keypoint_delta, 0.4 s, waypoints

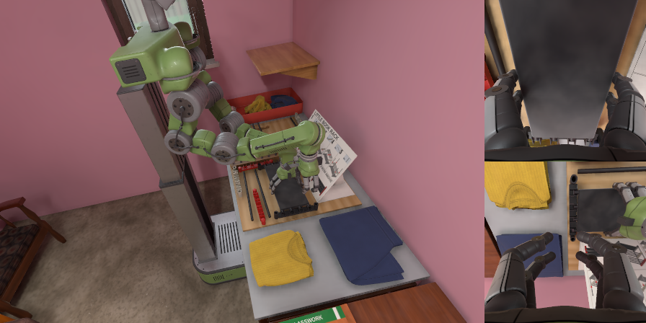R 164 710 630, 0 100 0, -17 0 99, 35, tips 18 -26 146, 18 25 147, -18 26 147, -18 -25 147. L 108 898 799, -2 100 2, 98 1 18, 126, tips 18 76 145, 18 -77 145, -18 -77 144, -18 76 145. Base. Camera 952, -9 66 75, 99 13 0

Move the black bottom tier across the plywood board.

R500500500501500496499500505t500501501i500500500m500500500r500500500 L501516500495499499504500501t500473506i500548507m500549508r500449506 B500500500
